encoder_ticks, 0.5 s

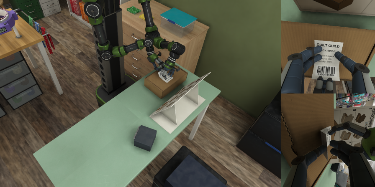R joints -45 1 115 -18 -101 40, 506 24 124, 88 -5 -47, 47 3 88, 8, tips 0 -13 144, 12 12 145, -12 12 145. L joints -15 24 91 38 -101 117, 576 22 110, 0 3 -100, -1 -100 -3, 30, tips 0 25 146, 12 -23 147, -12 -23 146. Torso joints 611. Base. Camera 1198 -904 1204, -45 46 -77, 69 72 2
1538,2055,3357,1842,894,2507,8,0,-13,144,12,12,145,-12,12,145,1875,2320,3086,2479,899,3376,30,0,25,146,12,-23,147,-12,-23,146,611,0,0,2048

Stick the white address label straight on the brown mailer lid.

1538,2055,3356,1842,894,2507,8,0,-13,144,12,13,145,-12,12,145,1874,2317,3092,2479,897,3379,30,0,25,145,12,-23,147,-12,-22,146,611,0,0,2048
